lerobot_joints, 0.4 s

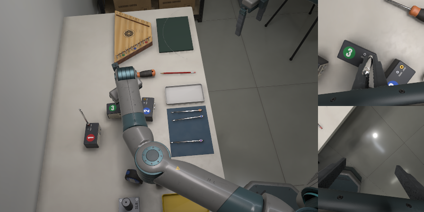R joints 98 39 -83 70 -88 103 -148, 721 -334 213, 0 0 -100, 0 -100 0, 128. L joints 90 28 -94 57 86 -75 -152, 840 284 74, 24 -1 -97, -1 -100 0, 10. Torso joints 629. Camera 228 550 1126, 41 -30 -86, -64 -77 -4
{"right_j1.pos": 98.0, "right_j2.pos": 38.5, "right_j3.pos": -83.3, "right_j4.pos": 70.2, "right_j5.pos": -88.1, "right_j6.pos": 103.0, "right_j7.pos": -147.8, "right_grip.pos": 100, "left_j1.pos": 90.4, "left_j2.pos": 28.5, "left_j3.pos": -94.0, "left_j4.pos": 56.5, "left_j5.pos": 86.0, "left_j6.pos": -74.6, "left_j7.pos": -151.6, "left_grip.pos": 8, "t1.pos": 628.6}

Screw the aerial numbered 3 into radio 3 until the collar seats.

{"right_j1.pos": 98.0, "right_j2.pos": 38.5, "right_j3.pos": -83.4, "right_j4.pos": 70.1, "right_j5.pos": -88.1, "right_j6.pos": 103.0, "right_j7.pos": -147.8, "right_grip.pos": 100, "left_j1.pos": 89.6, "left_j2.pos": 29.1, "left_j3.pos": -93.1, "left_j4.pos": 55.9, "left_j5.pos": 87.6, "left_j6.pos": -73.8, "left_j7.pos": -162.5, "left_grip.pos": 0, "t1.pos": 628.3}
